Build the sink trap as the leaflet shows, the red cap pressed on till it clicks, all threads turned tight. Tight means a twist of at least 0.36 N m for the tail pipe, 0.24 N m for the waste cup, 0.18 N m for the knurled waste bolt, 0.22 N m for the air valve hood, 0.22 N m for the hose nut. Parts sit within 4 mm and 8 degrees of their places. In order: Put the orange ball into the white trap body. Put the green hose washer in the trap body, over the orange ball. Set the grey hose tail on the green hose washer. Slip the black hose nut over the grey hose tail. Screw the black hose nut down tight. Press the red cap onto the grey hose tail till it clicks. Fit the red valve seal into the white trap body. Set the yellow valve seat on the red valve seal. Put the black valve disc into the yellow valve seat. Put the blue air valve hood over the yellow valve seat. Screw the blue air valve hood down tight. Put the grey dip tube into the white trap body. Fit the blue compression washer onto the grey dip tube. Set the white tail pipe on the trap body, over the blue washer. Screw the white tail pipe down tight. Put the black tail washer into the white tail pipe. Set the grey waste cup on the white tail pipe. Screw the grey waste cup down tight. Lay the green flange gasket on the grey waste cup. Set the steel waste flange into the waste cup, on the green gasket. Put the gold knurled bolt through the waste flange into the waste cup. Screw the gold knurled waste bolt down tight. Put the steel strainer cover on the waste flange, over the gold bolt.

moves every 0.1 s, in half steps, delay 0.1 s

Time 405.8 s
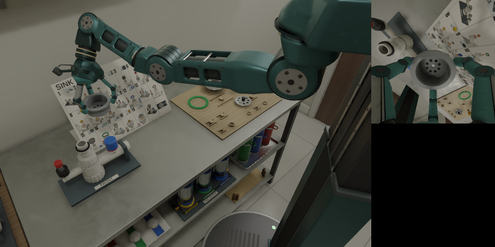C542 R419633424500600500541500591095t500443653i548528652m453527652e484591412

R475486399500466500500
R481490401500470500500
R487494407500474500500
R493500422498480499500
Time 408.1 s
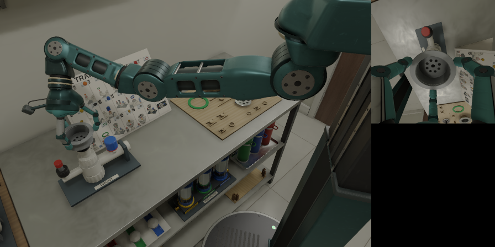C542 R413637391501600498509502600095t500443653i548528652m453527652e476592393

R500506500
R500504500i493495501m508494500
R500504500
hold
hold
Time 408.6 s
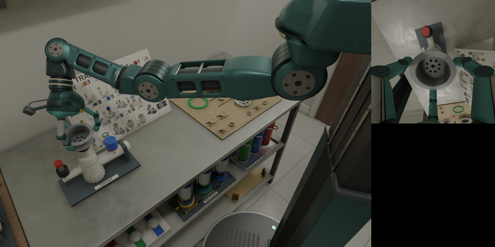C542 R413637391500600498509502600095t500443653i548528653m453527652e476592393

R500504500498518499500
R500504500498540499500
R500506500500564500500
R500504500500580500500i493495500m507494500
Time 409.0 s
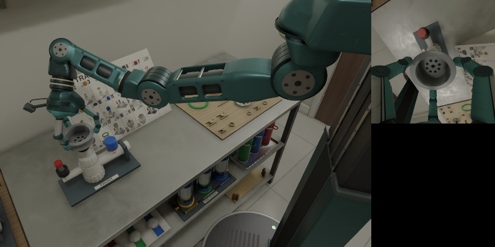C542 R413637391500600498528502596095t500443653i548528653m453527652e478597393

R501504498500590500500m507494500
R499504497500590500500m507494500
R499504497500590500500i493495500m507494500
R499504497500588500500m507494500
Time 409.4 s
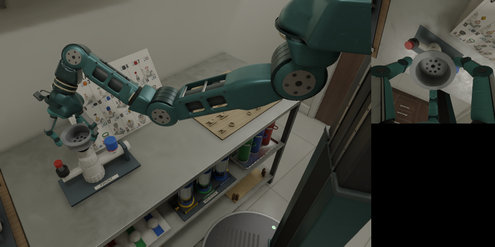C542 R413637391499600498579502561095t500443653i548528653m453527652e483611390

R499504497500574500500m508494500
R499504497500554500500m507494500
R498504499500530500500m507494500
Rm507494500
